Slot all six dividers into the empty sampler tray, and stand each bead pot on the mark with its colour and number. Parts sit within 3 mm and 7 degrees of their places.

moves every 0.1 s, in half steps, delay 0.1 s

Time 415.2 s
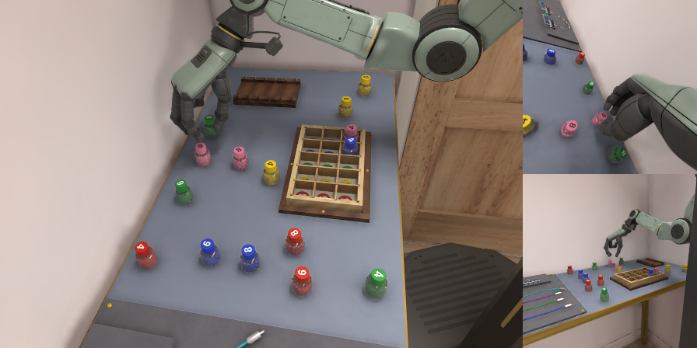C545 R460621406494600496414493450026t520534649i531579650m508578650r487549580e568581404

R478520504
R494512502
hold
hold
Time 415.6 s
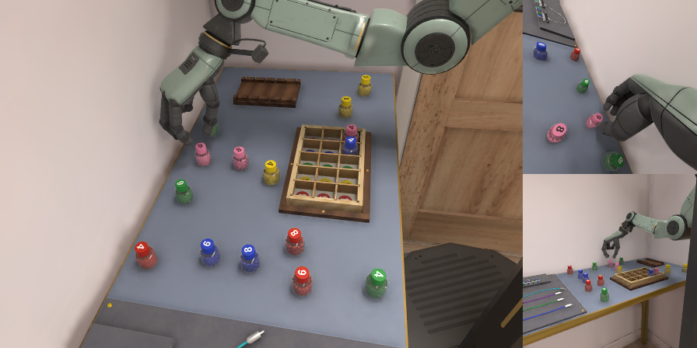C545 R457624407494600497414493449026t520534649i531579650m508578650r487549580e566579404

hold
hold
R503506495
R507514489
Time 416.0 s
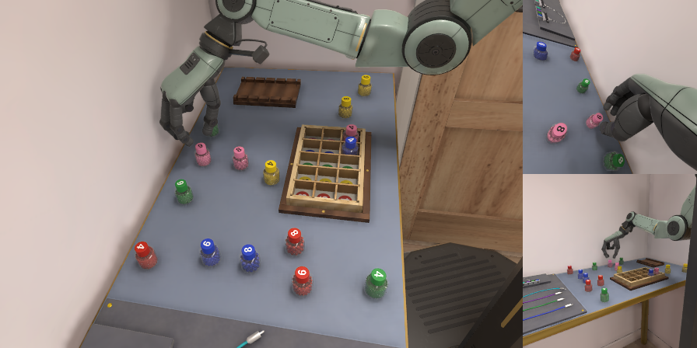C545 R458624406494600497414493450026t520534649i531579650m508578650r487549580e566580404

R507520489
R506522492
R505520494
R501518498
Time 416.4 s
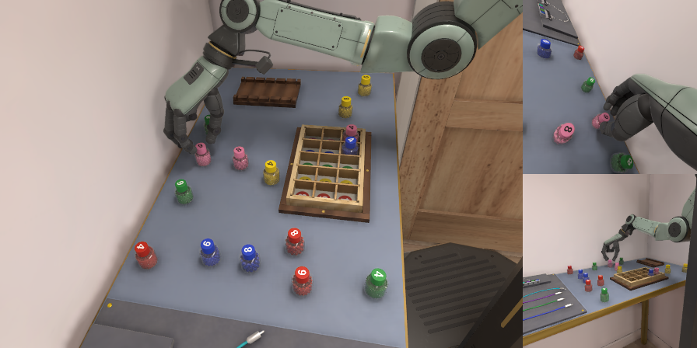C545 R459629404494600497414493449026t520534649i531579650m508578650r487549580e568581402

R500510500
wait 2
Rt500501500i500499500m500499500
Rt500504500i500496500m500496500
Rt500504500i500496500
